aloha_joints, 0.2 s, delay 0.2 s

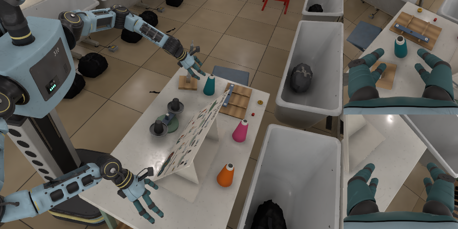R joints 42 64 -62 114 30 -62 120, 542 -286 131, 64 -7 -77, 34 -87 36, 106, tips 18 -61 131, 19 61 131, -19 61 131, -19 -61 131. L joints 62 67 -76 91 40 -49 149, 620 436 165, 66 23 -71, 30 -95 -3, 66, tips 18 41 131, 19 -41 131, -19 -41 131, -19 41 131. Torso joints 677. Base. Camera 637 -592 942, -10 66 -74, 98 18 3
[1.084, 1.177, -1.328, 1.590, 0.704, -0.860, 2.593, 0.59, 0.018, 0.041, 0.131, 0.019, -0.041, 0.131, -0.019, -0.041, 0.131, -0.019, 0.041, 0.131, 0.733, 1.121, -1.084, 1.998, 0.525, -1.075, 2.094, 0.95, 0.018, -0.061, 0.131, 0.019, 0.061, 0.131, -0.019, 0.061, 0.131, -0.019, -0.061, 0.131, 0.677, 0.000, 0.000, 0.000]

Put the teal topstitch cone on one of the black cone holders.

[1.068, 1.128, -1.325, 1.505, 0.695, -0.821, 2.611, 0.60, 0.019, 0.042, 0.131, 0.019, -0.042, 0.131, -0.019, -0.041, 0.131, -0.019, 0.041, 0.131, 0.733, 1.121, -1.084, 1.998, 0.525, -1.074, 2.093, 0.95, 0.018, -0.061, 0.131, 0.019, 0.061, 0.131, -0.019, 0.061, 0.131, -0.019, -0.061, 0.131, 0.677, 0.000, 0.000, 0.000]
